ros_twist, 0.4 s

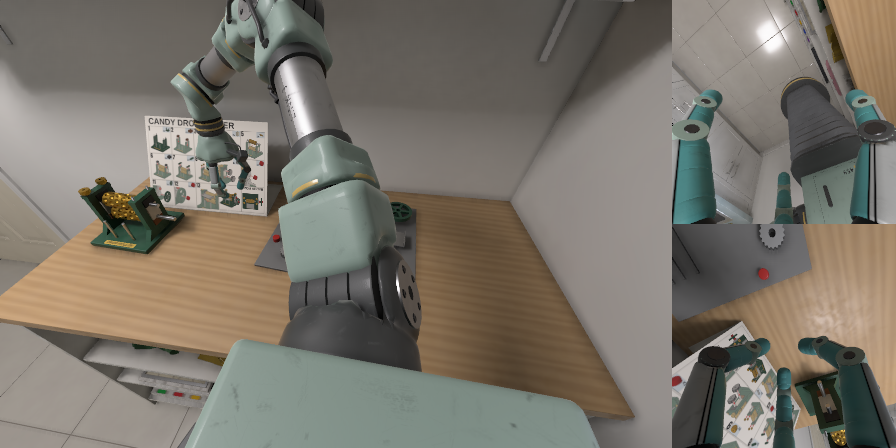R 418 -600 189, 0 1 -100, 80 60 1, 38, tips 0 -27 146, 23 14 146, -23 13 146. L 452 11 433, 0 0 -100, 0 -100 0, 142, tips 0 82 147, 71 -41 147, -71 -41 147. Base. Head -80 42. Camera 41 -85 580, 13 -73 -67, -98 -18 0

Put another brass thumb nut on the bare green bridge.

right_twist: {linear: {x: -0.193, y: -0.114, z: -0.056}, angular: {x: -0.01, y: -0.01, z: 0.14}}
right_gripper: {position: 0.038}
right_thumb: {thumb_x: 0.000, thumb_y: 0.000, thumb_z: 0.000}
right_index: {index_x: 0.000, index_y: 0.000, index_z: 0.000}
right_middle: {middle_x: 0.000, middle_y: 0.000, middle_z: 0.000}
left_twist: {linear: {x: -0.001, y: 0.000, z: 0.000}, angular: {x: 0.00, y: 0.00, z: 0.00}}
left_gripper: {position: 0.142}
left_thumb: {thumb_x: 0.000, thumb_y: 0.000, thumb_z: 0.000}
left_index: {index_x: 0.000, index_y: 0.000, index_z: 0.000}
left_middle: {middle_x: 0.000, middle_y: 0.000, middle_z: 0.000}
cmd_vel: {linear: {x: 0.000, y: 0.000}, angular: {z: 0.000}}
head: {pan: 0.00, tilt: 0.00}
